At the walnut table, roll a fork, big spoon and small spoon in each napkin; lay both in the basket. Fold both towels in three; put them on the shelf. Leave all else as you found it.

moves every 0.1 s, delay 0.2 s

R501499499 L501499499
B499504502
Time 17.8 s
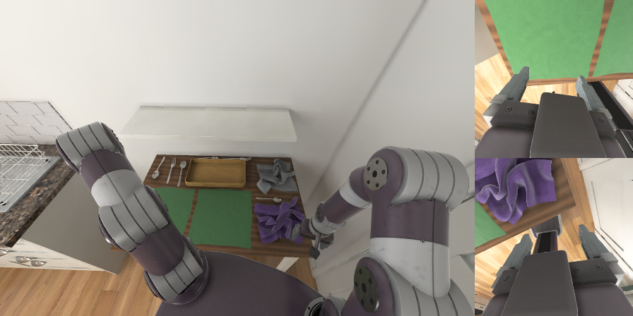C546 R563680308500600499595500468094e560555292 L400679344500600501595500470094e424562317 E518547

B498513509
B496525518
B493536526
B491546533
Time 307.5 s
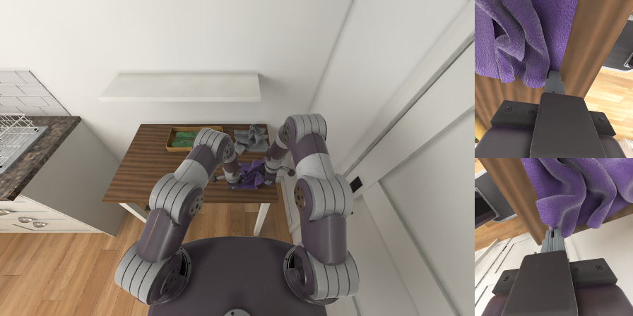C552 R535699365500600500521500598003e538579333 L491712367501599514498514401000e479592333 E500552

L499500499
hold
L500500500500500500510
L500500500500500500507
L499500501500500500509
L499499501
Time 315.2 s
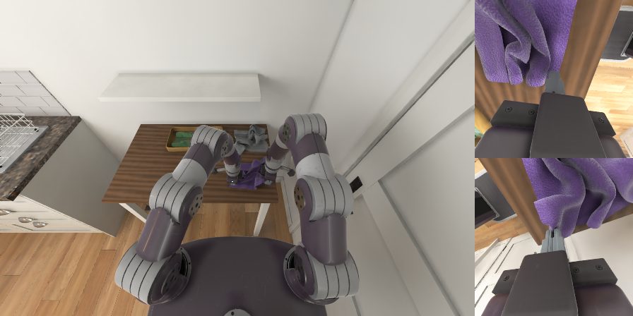C552 R535699365500600500521500598003e538579333 L492708370501600506485506401000e477590333 E500552

L500506500
L500504500
hold
hold
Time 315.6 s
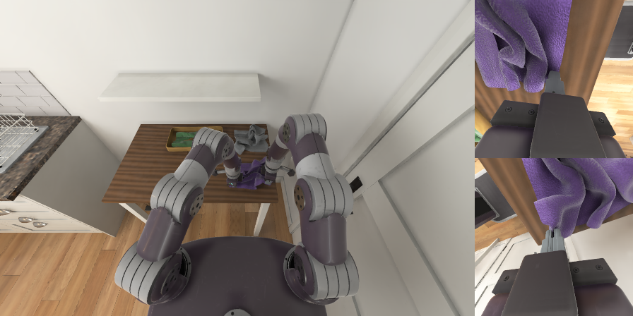C552 R535699365500600500521500598003e538579333 L492711370502600509481509402000e478592334 E500552

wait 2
L499500499
L499501499
L500501499
L500501499
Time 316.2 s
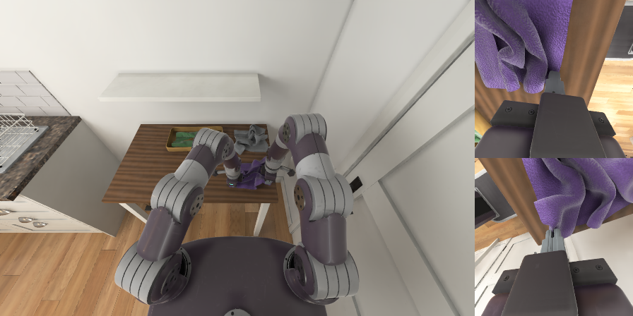C552 R535699365500600500521500598003e538579333 L492711370502600509481509402000e478593334 E500552

hold
L500501499
hold
L500500500500501500510
L500500501500501500508
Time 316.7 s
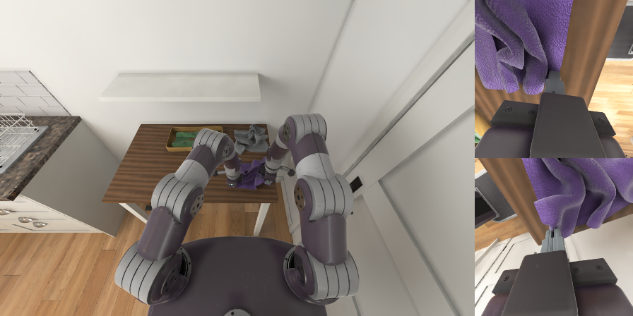C552 R535699365500600500521500598003e538579333 L492712370502600509481509402000e478594334 E500552

L500500502
L500498502500500500505
L500497502500500500510
L500498502
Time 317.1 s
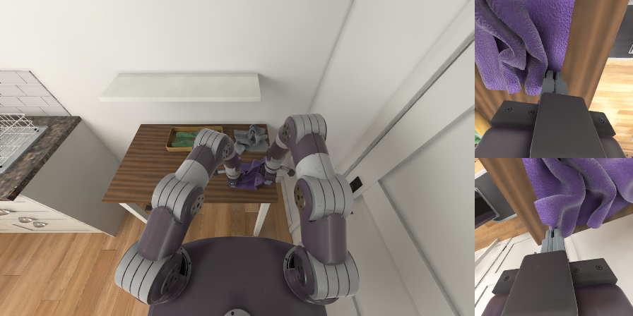C552 R535699365500600500521500598003e538579333 L492712371502600508481509402009e478594334 E500552

L500499502500500500505
L500500502
L500500503501500500506
L500500503
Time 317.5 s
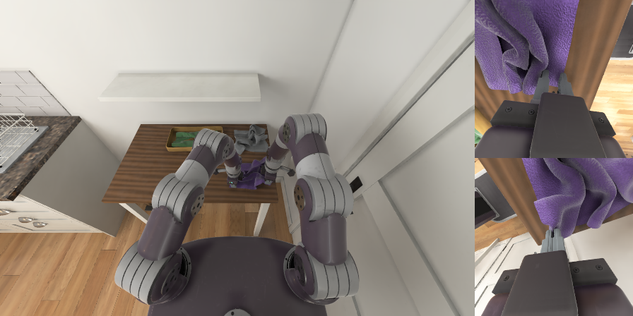C552 R535699365500600500521500598003e538579333 L493711372501600508481508402021e478594334 E500552

L500500502500500500505
L500500502
L500500502500500500506
L501500502
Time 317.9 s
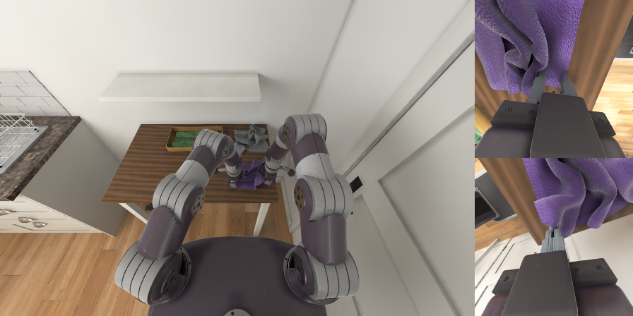C552 R535699365500600500521500598003e538579333 L493712374501600508481508402032e478595335 E500552

L501500502500500499505
L500500503
L500500503501499500506
L500500503
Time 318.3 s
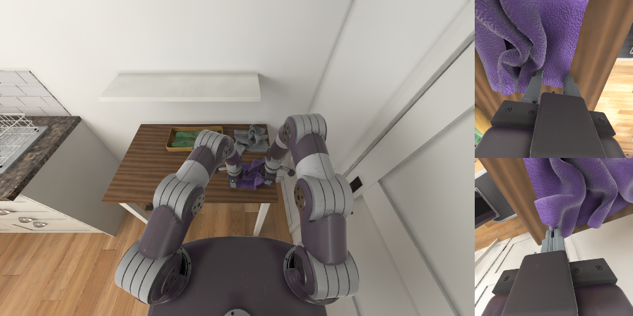C552 R535699365500600500521500598003e538579333 L493712375502600508481508402043e478596335 E500552

L501499503501500500505
L501500503
hold
L499500500
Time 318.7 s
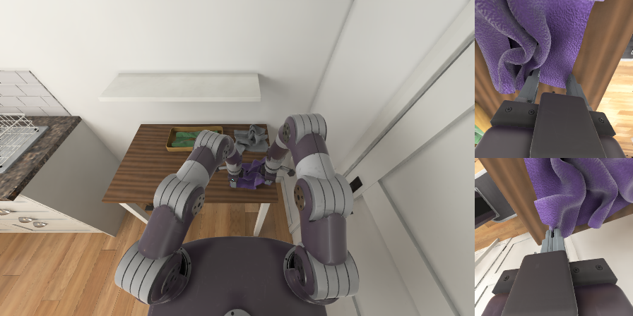C552 R535699365500600500521500598003e538579333 L493711376502600509481509402054e478596335 E500552

hold
L500500499500500500500
L500500499
hold
L499501499498500500500
L499502500493500501500
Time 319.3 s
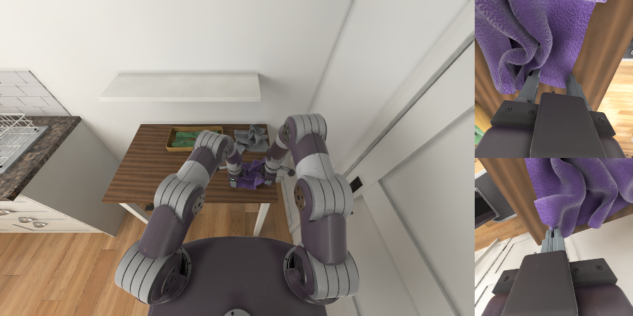C552 R535699365500600500521500598003e538579333 L494712376501600508481508402054e478597335 E500552

L499502500493500501500
hold
L500501499499500500500
hold
